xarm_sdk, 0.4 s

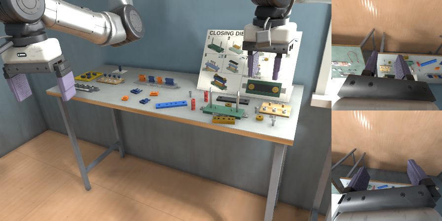R 547 -257 1118, 0 0 -100, 0 -100 0, 94. L 395 201 1100, 0 0 -100, -46 -89 0, 43. Base. Camera 968 80 1304, -87 -18 -47, -16 98 -8
right.set_servo_cartesian([546.6, -256.8, 1118.4, 180.0, 0.0, 0.0])
right.set_gripper_position(850)
left.set_servo_cartesian([395.4, 201.4, 1099.7, -179.9, -0.2, -27.7])
left.set_gripper_position(388)
base.move(0.0, 0.0, 0.0)

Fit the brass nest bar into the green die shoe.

left.set_servo_cartesian([372.9, 193.5, 1086.1, -180.1, 0.0, -45.7])
left.set_gripper_position(375)
base.move(0.1, 0.0, 0.0)
